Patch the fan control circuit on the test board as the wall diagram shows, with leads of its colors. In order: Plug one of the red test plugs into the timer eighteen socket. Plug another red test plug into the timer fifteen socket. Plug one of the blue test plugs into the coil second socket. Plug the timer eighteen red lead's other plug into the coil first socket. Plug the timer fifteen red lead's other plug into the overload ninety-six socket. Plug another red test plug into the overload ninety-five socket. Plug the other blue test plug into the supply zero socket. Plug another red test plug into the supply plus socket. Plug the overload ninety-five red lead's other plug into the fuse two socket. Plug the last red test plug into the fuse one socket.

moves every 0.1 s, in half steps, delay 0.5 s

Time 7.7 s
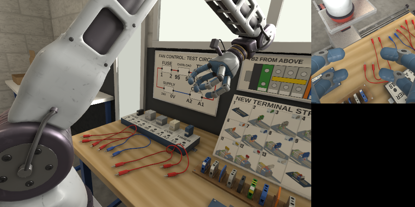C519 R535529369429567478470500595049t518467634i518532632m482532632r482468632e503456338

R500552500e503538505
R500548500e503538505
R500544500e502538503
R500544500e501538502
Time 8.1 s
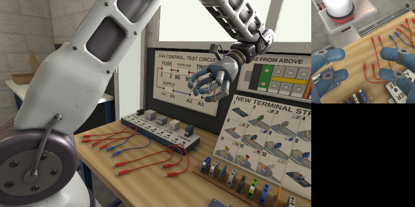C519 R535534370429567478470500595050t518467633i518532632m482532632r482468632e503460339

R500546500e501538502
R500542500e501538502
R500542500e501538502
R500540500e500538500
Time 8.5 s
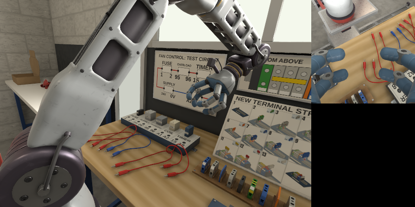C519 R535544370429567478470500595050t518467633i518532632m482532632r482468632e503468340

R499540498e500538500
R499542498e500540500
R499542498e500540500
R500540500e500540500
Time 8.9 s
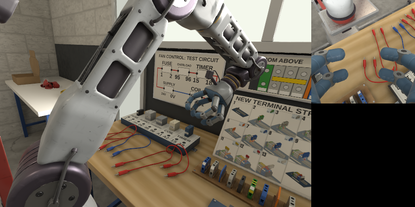C519 R535553370429567478470500595050t518467633i518532632m482532632r482468632e504476340

R500542500e500540500
R500544500e500542500
R499544498e500542500
R499542498e500542500
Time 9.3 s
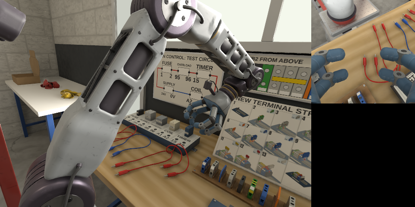C519 R535562370429567478470500595050t518467633i518532632m482532632r482468632e504484340

R500540500e500542500
R500540500e500542500
R500540500e499542498
R500542500e499544498
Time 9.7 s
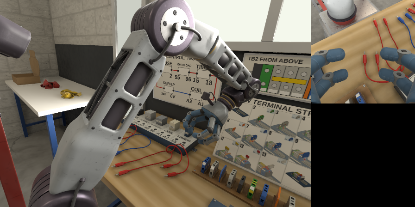C519 R535571370429567478470500595050t518467633i518532632m482532632r482468632e504492340

R500546500e500546500
R500546500e500546500
R500544500e499546498
R500540500e498546497
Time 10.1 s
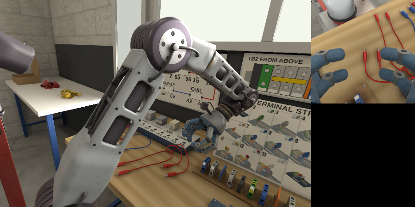C519 R535579369429567478470500595050t518467633i518532632m482532632r482468632e503501340

R500536500e498546497
R500528500e495540496
R500518500e498528497
R500508500
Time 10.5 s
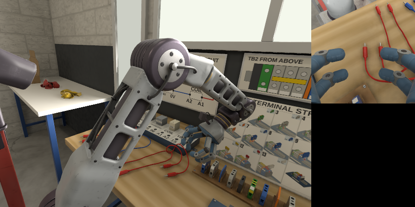C519 R535589369429567478470500595050t518467633i518532632m482532632r482468632e503510340

hold
hold
hold
hold
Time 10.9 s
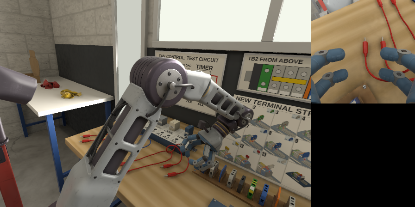C519 R535596369429567478470500595050t518467633i518532632m482532632r482468632e503519340

R489510498t500503498i500498499m500498499r500502499
R478520496t500505498i500495499m500495499r500505499
R464530493
R456538491
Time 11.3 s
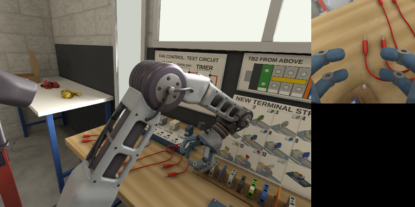C519 R535597369429567478470500595050t518467633i518532632m482532632r482468632e503521340

R455540489t500504500i500495500m500495500r500505500
R461536492t500507500i500495500m500495500r500505500
R475528495i500495500m500495500r500505500
R489518498t500503500i500495500m500495500r500505500
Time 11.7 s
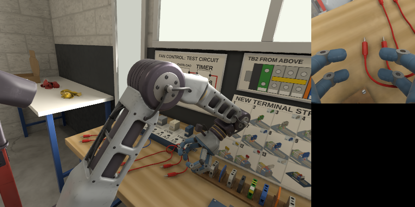C519 R532600369429567478470500595043t518470631i518530631m482530631r482470631e502520339

R496510498t500501500i500495500m500495500r500505500
Rt500501500i500495500m500495500r500505500
Rt500503500i500495500m500495500r500505500
Rt500503500i500495500m500495500r500505500
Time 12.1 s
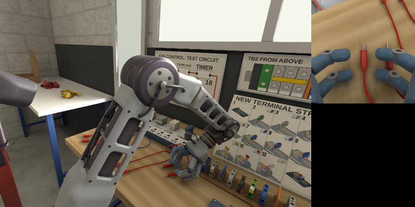C519 R523607367429567478470500595032t518476631i518524631m482524631r482476631e498518338

Rt500504500i500495500m500495500r500505500
Rt500504500i500495500m500495501r500505501
Rt500504500i500494500m500495501r500505501
Rt500504500i500494500m500495501r500505501
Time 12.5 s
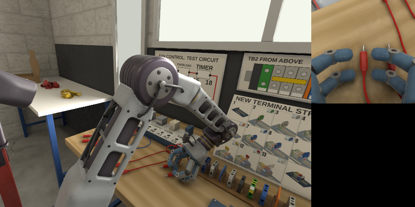C519 R522609367429567478470500595024t518479631i518519631m482520631r482480630e498518338

Rt500504500i500494500m500495500r500505500
Rt500504500i500494500m500495500r500505500
Rt500504500m500495500r500505500
Rt500504499m500500501r500500501
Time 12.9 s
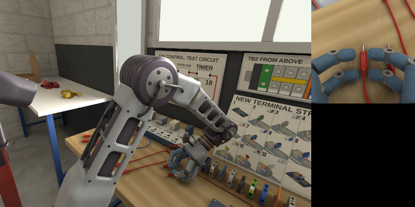C519 R522609367429567478470500595013t518483631i518513631m482514630r482486630e498518338

Rt500505500m500501500r500499500
Rt500505500
Rt500505500i500499499
Rt500501498i500495497m500497499r500503499
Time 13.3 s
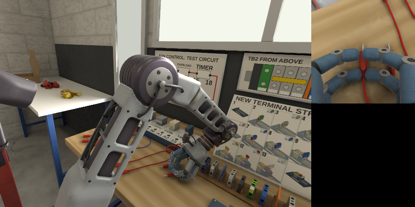C519 R522609367429567478470500595001t518488631i518506631m482510631r482490631e498518338

Rm500496499r500504499
Rt500501498i500493497m500495499r500505499
hold
Rt500504498i500493497m500494498r500506498
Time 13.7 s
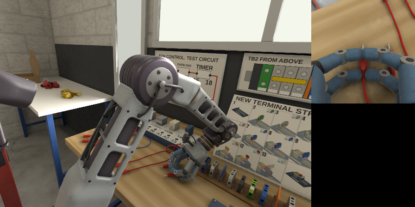C519 R522609367429567478470500595000t518493632i518506632m482510630r482490630e498518338

R500500500i500493496r500506497
R500488500m500494497r500506497
R500472500500502500500m500493497r500507497
R503444498501506494500t500505497i500492495m500492496r500508496
R505422497504510488500i500491494r500509495
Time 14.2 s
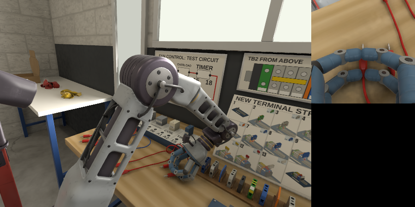C519 R522609367429567478470500595000t518492631i518504631m482510630r482490630e498518338

R507416496505524475500t500506496m500491495
R508428497506536465500t500507496i500490493m500490494r500510494
R507444500505546461500i500489493m500489494r500511494
R509460503502550463500t500508495i500488492m500488493r500512493
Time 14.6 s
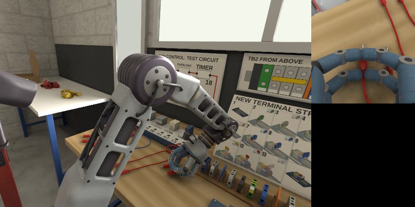C519 R522605367429567478471500596000t518492631i518503631m482509631r482491631e497517338

R512470507498552465500
R511478509496550464500i500487491m500487492r500513492
R512482511492550462500t500509494i500486490m500486491r500514491
R513484513488546460500i500485490m500485491r500515491
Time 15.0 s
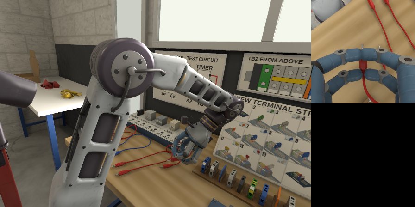C519 R524590367441581493490501599000t518492630i518503631m482509631r482491631e484510329

R517486518484536455500t500510493i500485489m500484490r500515490
R517490522479524451500i500484488m500484489r500516489
R518494527478504450500t500511493i500483488m500483489r500517489
R516498531477484451500t500511492i500483487m500482488r500518488
